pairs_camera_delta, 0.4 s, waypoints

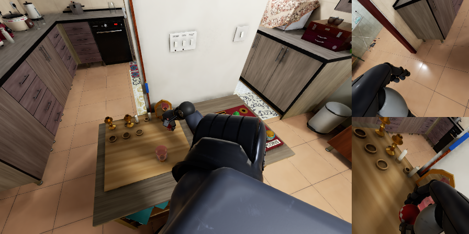R -37 52 790, -1 68 73, -67 -55 50, 33, tips 14 22 124, 24 69 126, 6 71 126, -10 42 56, -22 42 51. L -469 447 170, 0 68 73, 96 21 -20, 96, tips 15 12 123, 21 -106 124, 4 -106 125, -13 -107 122, -28 -104 102. Base. Head -61 47. Camera 726, 0 -68 -73

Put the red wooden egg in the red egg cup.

R: position x=+100 y=-15 z=+8 rotation rx=-0.1 ry=+11.7 rz=+12.4 grip=-15 thumb thumb_x=+1 thumb_y=+13 thumb_z=-3 index index_x=-1 index_y=-5 index_z=-2 middle middle_x=+0 middle_y=-8 middle_z=-2 ring ring_x=+0 ring_y=+0 ring_z=+0 little little_x=+0 little_y=+0 little_z=+0 | base forward=+0 left=+0 turn_left=+0.0
